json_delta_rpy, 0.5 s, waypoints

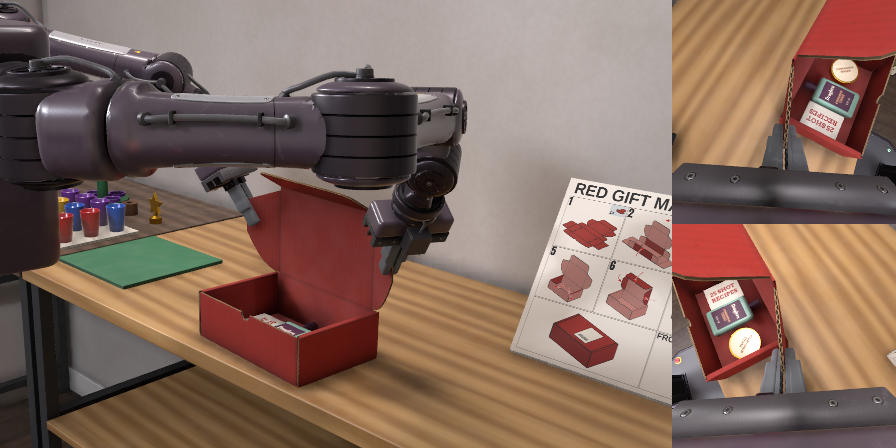R 588 -169 168, 19 53 -83, 94 -34 0, 3. L 572 155 170, 25 -51 -82, -90 -44 0, 3. Base. Camera -219 -995 543, 62 73 -26, 77 -64 3

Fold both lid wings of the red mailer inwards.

{"right": {"position": {"x": -30.6, "y": 26.8, "z": -2.3}, "rotation": {"roll": 2.1, "pitch": -1.7, "yaw": -42.2}, "grip": 0.05}, "left": {"position": {"x": -27.5, "y": -29.4, "z": -2.2}, "rotation": {"roll": -1.5, "pitch": -1.5, "yaw": 42.1}, "grip": 0.05}}
